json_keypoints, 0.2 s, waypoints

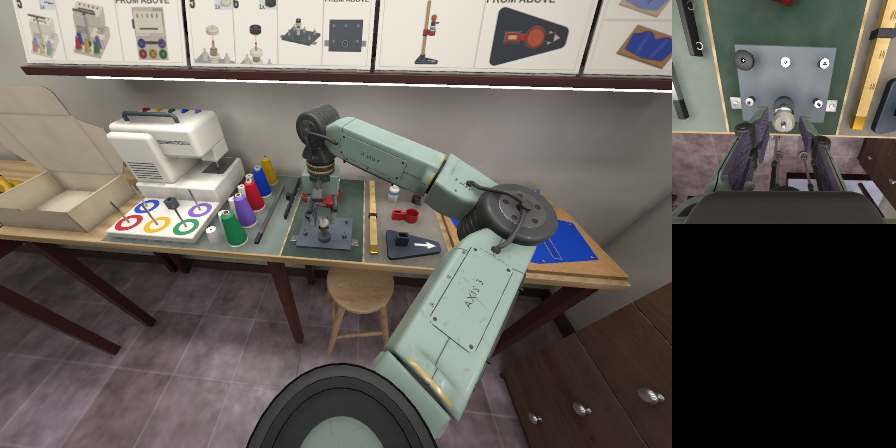R 695 65 99, 0 0 -100, -2 -100 0, 39. Camera 238 5 513, 72 4 -69, 6 -100 0
{"arm": {"points": [695.0, 64.5, 218.5, 695.8, 94.5, 98.6, 694.6, 35.1, 98.5]}}

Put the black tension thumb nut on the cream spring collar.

{"arm": {"points": [700.6, 68.8, 237.7, 698.9, 98.7, 117.8, 702.7, 39.4, 117.7]}}
